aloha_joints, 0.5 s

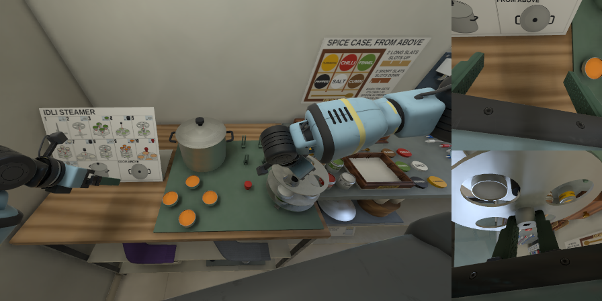R joints 125 42 -120 121 70 -105 -26, 437 -325 166, 16 -65 -74, 97 24 1, 24. L joints 52 47 -20 113 56 -89 9, 530 304 163, 46 -22 -86, -43 -90 0, 110. Torso joints 454. Base. Head -12 45. Camera 165 -17 572, 69 -15 -71, -21 -98 0
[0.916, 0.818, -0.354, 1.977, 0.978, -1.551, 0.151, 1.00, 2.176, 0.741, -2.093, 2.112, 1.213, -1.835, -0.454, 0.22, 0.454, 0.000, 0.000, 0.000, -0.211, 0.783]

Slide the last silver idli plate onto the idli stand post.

[0.916, 0.818, -0.354, 1.977, 0.978, -1.551, 0.151, 1.00, 2.131, 0.728, -2.109, 2.092, 1.174, -1.812, -0.437, 0.00, 0.454, 0.000, 0.000, 0.000, -0.211, 0.783]
